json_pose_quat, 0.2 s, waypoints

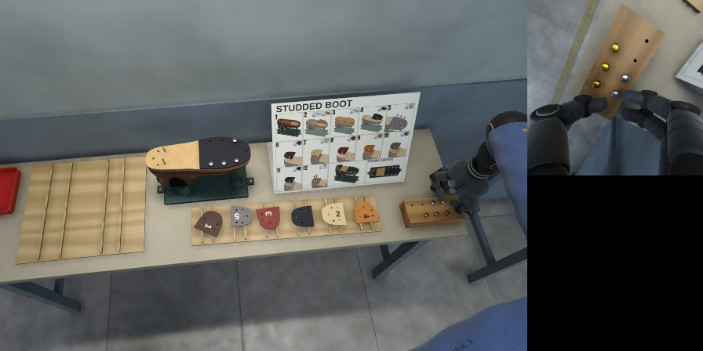R 600 -941 842, 0 0 -100, 90 43 0, 19, tips 0 -21 159, 15 20 160, -15 20 160. Base. Camera 197 -319 1898, 45 -7 -89, -12 -99 2
{"arm": {"position": [0.600, -0.941, 0.842], "rotation": [0.002, -0.535, -0.845, 0.001], "gripper": 0.019, "thumb": [0.000, -0.021, 0.159], "index": [0.015, 0.020, 0.160], "middle": [-0.015, 0.020, 0.160]}, "base": [0.000, 0.000, 0.000]}

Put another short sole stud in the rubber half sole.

{"arm": {"position": [0.601, -0.941, 0.824]}, "base": [0.000, 0.001, 0.000]}
